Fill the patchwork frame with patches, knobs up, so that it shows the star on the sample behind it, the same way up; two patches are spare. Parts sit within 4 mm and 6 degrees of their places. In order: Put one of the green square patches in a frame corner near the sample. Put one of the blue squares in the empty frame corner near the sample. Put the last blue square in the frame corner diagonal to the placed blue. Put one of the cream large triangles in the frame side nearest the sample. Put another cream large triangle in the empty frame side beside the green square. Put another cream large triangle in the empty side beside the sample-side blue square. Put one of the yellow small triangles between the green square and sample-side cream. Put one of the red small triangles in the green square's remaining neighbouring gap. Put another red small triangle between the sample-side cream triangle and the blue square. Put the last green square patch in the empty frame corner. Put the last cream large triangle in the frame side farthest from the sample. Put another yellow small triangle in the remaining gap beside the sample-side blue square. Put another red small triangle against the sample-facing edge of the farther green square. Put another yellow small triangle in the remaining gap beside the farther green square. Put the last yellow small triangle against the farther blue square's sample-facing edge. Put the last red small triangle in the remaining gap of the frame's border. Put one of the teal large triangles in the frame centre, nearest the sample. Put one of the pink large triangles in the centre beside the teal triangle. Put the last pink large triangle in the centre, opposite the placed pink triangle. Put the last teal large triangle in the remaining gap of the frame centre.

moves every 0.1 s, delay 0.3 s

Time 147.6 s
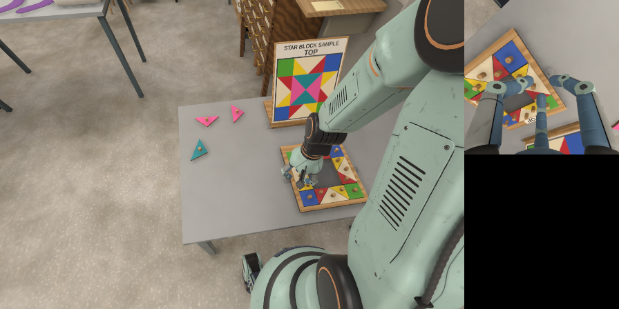C560 R554659322501600500439501579031t500476646i520511646m480511646e551516289 E492560

R445501522500484501500
R445501523500484501500
R447500523500484501500
R447500522500484501500
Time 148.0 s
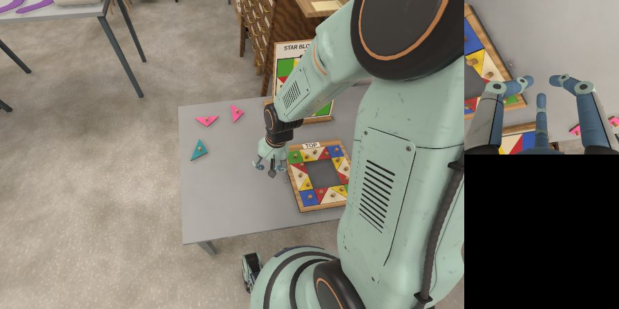C560 R527659332501600500420501560031t500476646i520511646m480511646e541519292 E492560

R447500522500484501500
R447501522500484501500
R446501523500484501500
R446500523500484501500
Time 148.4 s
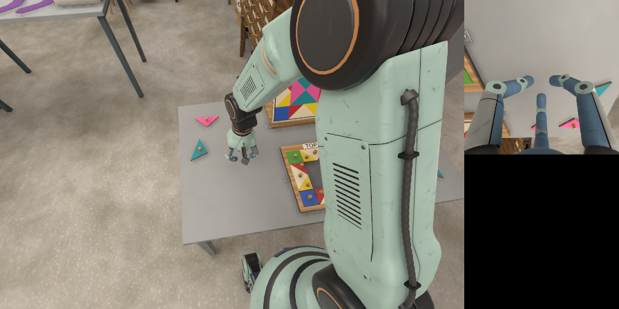C560 R504659342501600500408501539031t500476646i520511646m480511646e529525297 E492560

R448500522501485501500
R454504519501486501500
R463509515500489501500
R477513510500493501500
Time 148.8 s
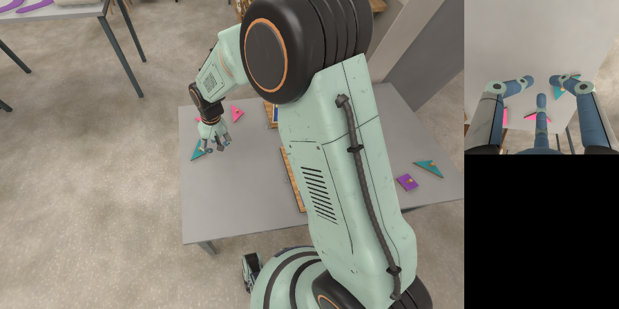C560 R484659350500600499402501519031t500476646i520511646m480511646e518534302 E492560

R490515504
R498512501
R500508500
hold
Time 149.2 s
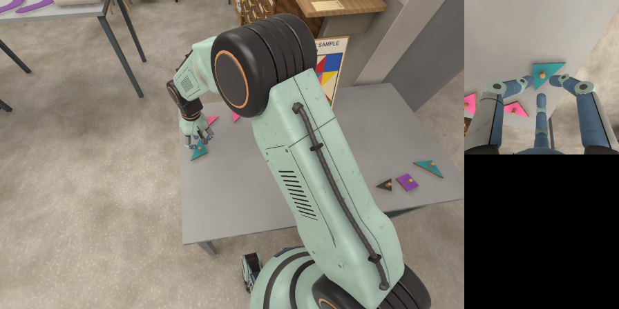C560 R467663357500600499400500502031t500476646i520511646m480511646e509543305 E492560

hold
hold
R500508499t500504500i496498500m504498500
R500515499
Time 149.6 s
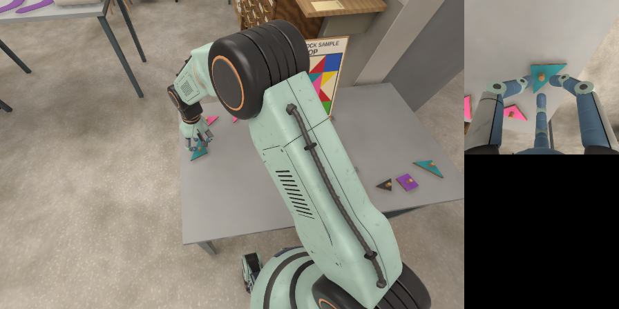C560 R467666357500600500400500502031t500476646i520511646m480511646e508546307 E492560

R500518499t500504500i496498500
R500516499t500504500i496498500m504498500
R500510500t500504500i496498500m504498500
R500505500t500504500i496498500m504498500
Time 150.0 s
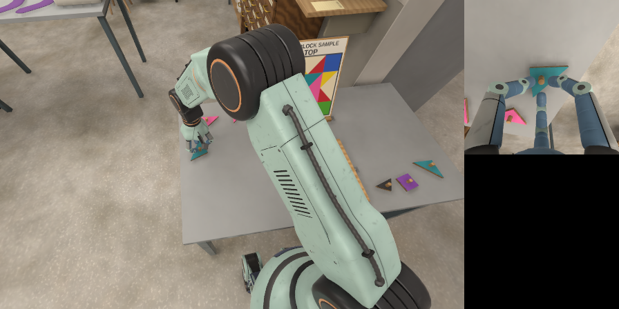C560 R467670356499600500400499502024t500480646i517510646m483510646e508548307 E492560

Rt500504500i496498500m504498500
Rt500504500i496498500m504498500
Rt500504500i496497500m504498500
R500499500t500502500i498499500m504498500
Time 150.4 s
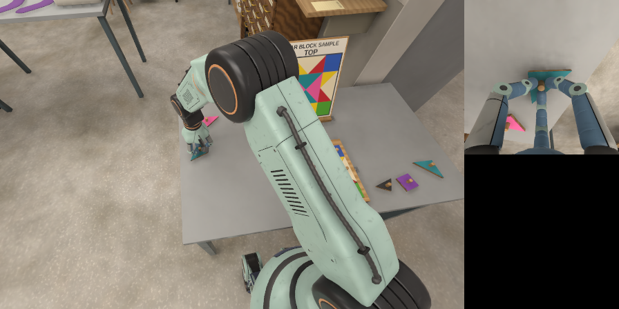C560 R467674356499600500400499502014t500485646i513508647m487507646e506550309 E492560

R500494500t500503498i495497497m504497497
R501486500t500507496i490494493m509495494
R502475500t500510494i486492491m513492491
R506467499500502500500m513493492
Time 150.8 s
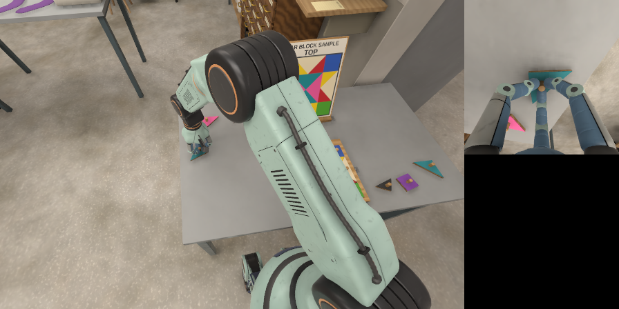C560 R467674356499600500400499502010t500487647i511507647m489506647e506550309 E492560

R521471497500506500500
R537481494500510499500t500509496
R550491492500514499500m512493493
R558497491500517500500
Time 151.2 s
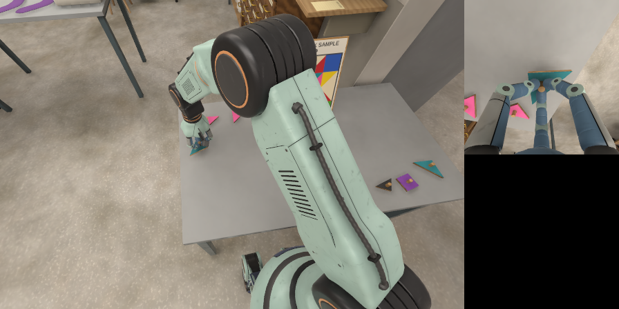C560 R468664356499600500400499503007t500488645i510506646m490505646e509544306 E492560

R563499490500518500500
R563500490499518500500
R564500490499518499500
R563500490500518499500
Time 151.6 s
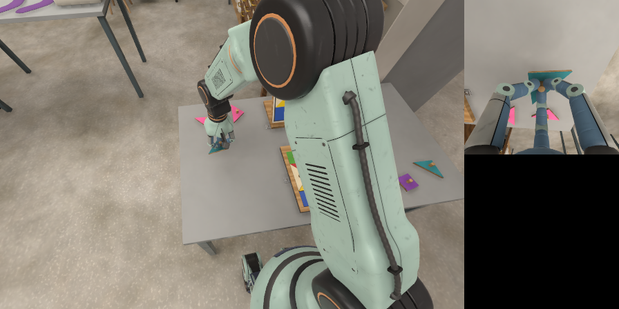C560 R488659353499600500403499523007t500488646i510506646m490506646e521533303 E492560

R563500490500518499500
R563500490499518499500
R562500490499518499500
R563500490500519499500
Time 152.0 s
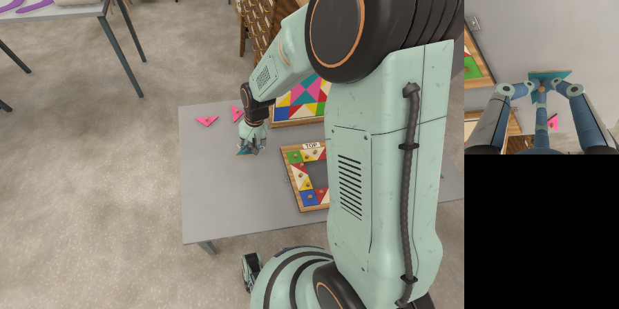C560 R519659349499600500414499551007t500488646i510506646m490506646e534527301 E492560

R563500490500519500500
R563500491500518500500
R563500490500518499500
R561501490500517499500
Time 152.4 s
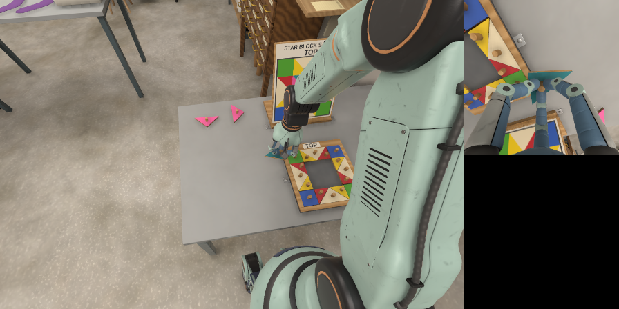C560 R543659345499600500429500571007t500488646i510506646m490505646e547523299 E492560

R553506492500515499500
R543512494499512499500
R527517497499508499500
R513521499500504499500
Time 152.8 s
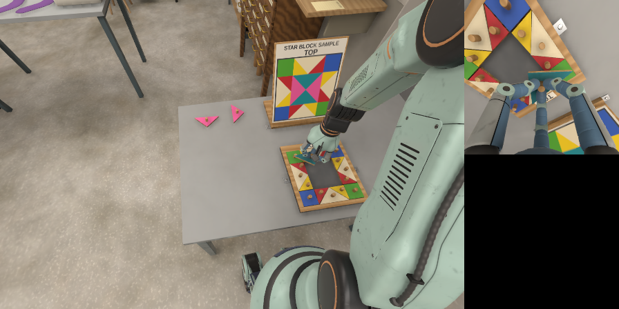C560 R570659341499600501451499587007t500488646i510506646m490505646e560522297 E492560

R503517500
R500510500
hold
hold
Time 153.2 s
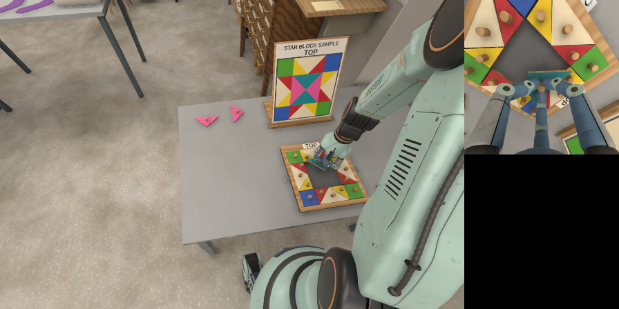C560 R583667339499600500462500593007t500488646i510506646m490505646e567527302 E492560

hold
R500501500t500509495i488492493
R500502500
R500503500500501500500
R500505500
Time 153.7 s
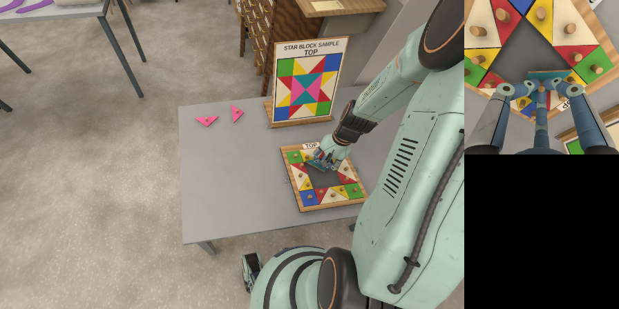C560 R583669339500600500462500593007t500488646i510506646m490505646e568528304 E492560

R499506500
R499505501
R499504502
R500504501
